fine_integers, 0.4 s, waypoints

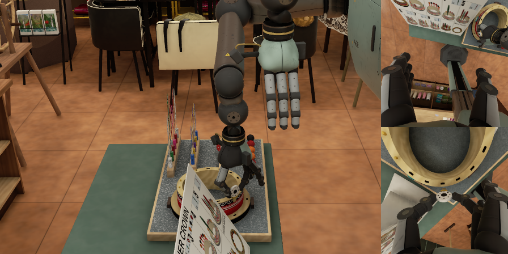R 451 -7 913, -1 -1 -100, -82 -57 1, 28, tips 0 -24 144, 23 78 145, 0 21 145, -23 78 145. L 387 216 1258, 0 0 -100, 0 -100 0, 126, tips 0 76 145, 23 -74 147, 0 -74 147, -23 -74 147. Base. Camera 588 1218 1727, -2 -89 -45, -100 5 -5
45093,-691,91304,27718,-14550,-39,2772,0,-2421,14414,2303,7799,14520,0,2121,14538,-2303,7804,14516,38719,21588,125751,31403,15,-30,12610,0,7573,14486,2303,-7403,14656,0,-7404,14656,-2303,-7404,14655,0,0,0

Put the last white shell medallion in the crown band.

45170,-533,89771,27762,-14565,-15,1273,0,-951,13915,2303,7879,14439,0,-48,13731,-2303,7885,14435,38705,21540,125780,31413,20,-34,12610,0,7573,14486,2303,-7403,14656,0,-7404,14655,-2303,-7404,14655,-1,-9,0
